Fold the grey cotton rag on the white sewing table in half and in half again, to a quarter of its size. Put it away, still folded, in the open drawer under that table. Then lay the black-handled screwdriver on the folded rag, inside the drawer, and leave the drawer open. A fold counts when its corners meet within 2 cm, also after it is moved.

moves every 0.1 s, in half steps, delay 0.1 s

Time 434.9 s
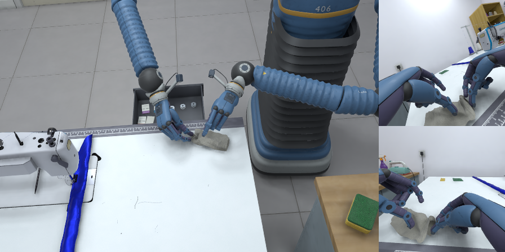C550 R484756456566570473474487404005t513525644i515558642m506533580r491531570e426680604 L499748454449576461516553583027t516489644i515428642m506466581r491468570e651733465

R512494510506514503500t501499500 L506494487
R513492508506512501500t500499500e500490498 L504494491
R513492508506512501500 L503494492
R512496510506514501500 L505494493
R512494512508518503500 L505494495
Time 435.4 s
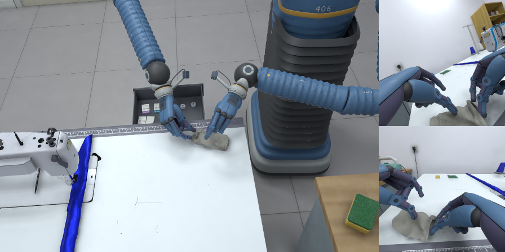C550 R486755458561573470464492407008t515524644i515561642m506533580r491531570e426676606 L501746449448576462515553584027t516489644i515428642m506466581r491468570e653732464

R513494517509522504500
R514496513508518503500
R511502508506512503500
R510508502
R510510500
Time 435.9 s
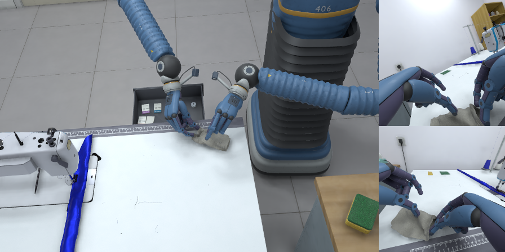C550 R488755461554576465450496414008t515524644i515561642m506533580r491531570e426679608 L501746448448576462515553584027t516489644i515428642m506466581r491468570e654731464

R511512498
R511510498
R506506499
hold
hold
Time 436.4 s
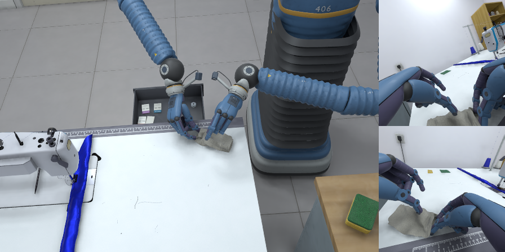C550 R490758460554577465450497414008t516524644i515561642m506533580r491531570e426680606 L501746448448576462515553584027t516489644i515428642m506466581r491468570e654731464

hold
R500498502504496499500t498498500
R500496500509492496500t497498500
R498494500513486494500
R496492499516482493500t498497500
R494492497518478493500t499499500
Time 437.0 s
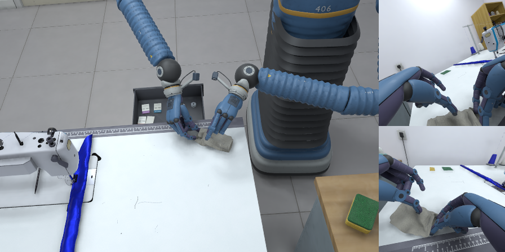C550 R490758460558577473455503411008t515523644i515561642m506533580r491531570e426679604 L501746448448576462515553584027t516489644i515428642m506466581r491468570e654731464

R497490495519476493500t500499500e496498467
R499490496519474493500
R501492496521472494500
R503496496521470496500
R501492494521470498500
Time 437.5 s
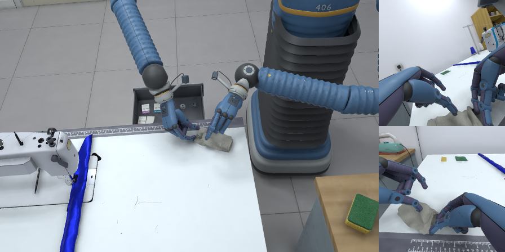C550 R488757460566575501476522405009t516523645i515561642m506533580r491531570e425680596 L501746449448576462515553584027t516489644i515428642m506466581r491468570e654731464

R501492494519472497500
R501492496519474497500 L502496502
R502494498514480499500
R502494498511486498500
hold
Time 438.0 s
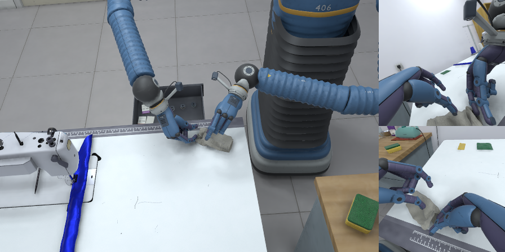C550 R488756460564571529500538408009t516523645i515561642m506533580r491531570e425687585 L501746448448576462515553584027t516489644i515428642m506466581r491468570e654731464

R502496502502498500500
hold
hold
R502496500
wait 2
R504498503
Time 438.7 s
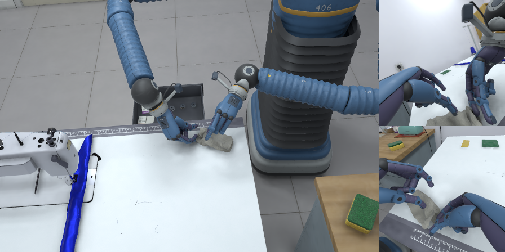C550 R488756460563570533503541409009t516523645i515561642m506533580r491531570e425688583 L501746448448576462515553584027t516489644i515428642m506466581r491468570e654731464

hold
R504498503
R504498503
hold
hold
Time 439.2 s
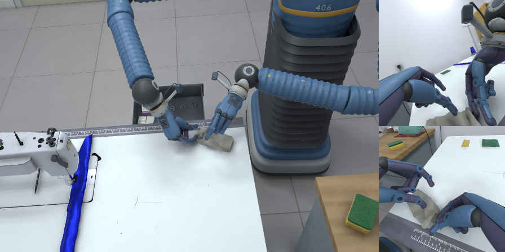C550 R489756461563570533503541409009t516523645i515561642m506533580r491531570e425688583 L501746448448576462515553584027t516489644i515428642m506466581r491468570e654731464

hold
R504496503
R506498503
R506500503
hold
R504498503
R504498503
hold
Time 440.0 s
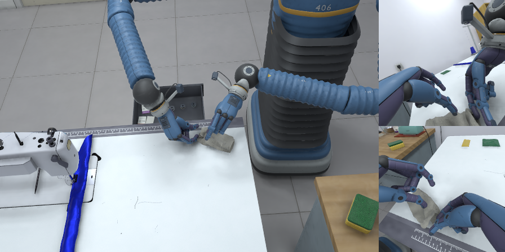C550 R489757461563570533503541409008t516523645i515559642m506533580r491531570e425688583 L501746448448576462515553584027t516489644i515428642m506466581r491468570e654731464

hold
Ri499502501
R504500503
hold
Ri499503501
R503500505
Ri499504501
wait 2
Ri499505502 L506498513
R504500503 L507500528498498500500
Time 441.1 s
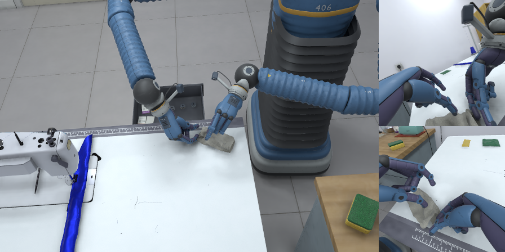C550 R489757461564570533503541409008t516523645i515559641m506533580r491531570e425688583 L501746449448576461515553584027t516489644i515428642m506466581r491468570e654731464

L508502536
Ri499506502 L508506536498500498500e490508500
L503514527e490508500
L500518520500500500500e489514506
Ri498507503 L498514512e490512508
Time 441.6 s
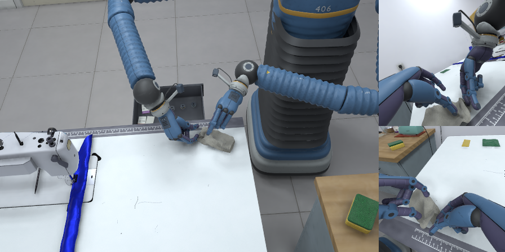C550 R489757461563570533502541409008t516523645i515558641m506533580r491531570e425689583 L502749456449576460515553583027t516489644i515428642m506466581r491468570e653734465

L499514508
L499516504
Ri499508502 L500512502
L500506500
hold
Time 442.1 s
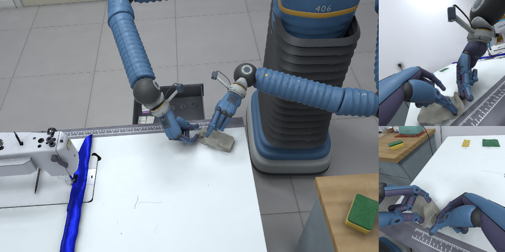C550 R489757461563570533502540409008t516523645i515559642m506533580r491531570e425688583 L501754458449576461515553583027t516489644i515428642m506466581r491468570e652736466

R504500503
Ri498509502
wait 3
Ri499509503 L500498500
Ri499510503 L498500500
L498500500
hold
hold
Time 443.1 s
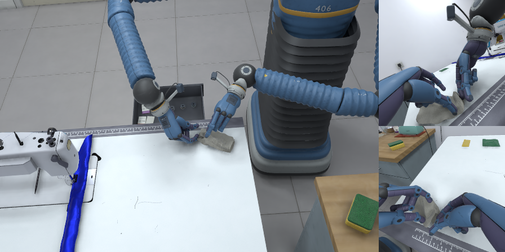C550 R489757461563570533503541409008t516523645i515560642m506533580r491531570e425688583 L501754457449576461515553583026t516488644i515428642m506465581r491468570e652737466

R504496503500498500500 Lt498501500
R505492505500496502500i498510502 L500502500
R507494505501490504500
R509496504501484504500
R512498500499478506500 L502502498
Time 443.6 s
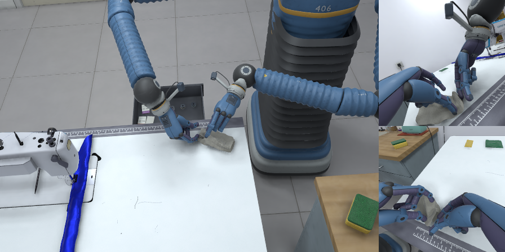C550 R490756462561571536506541409011t516523645i514564643m506533580r491531570e425689582 L501754457449576461515553583026t516488644i515428642m506466581r491468570e652737466

R514498501499474506500i500504501 Lt497502500
R514498501499476506500i500503501
R510498500499482504500i500502501
R506502501501490504500i500501501 Lt496502499
R504506503
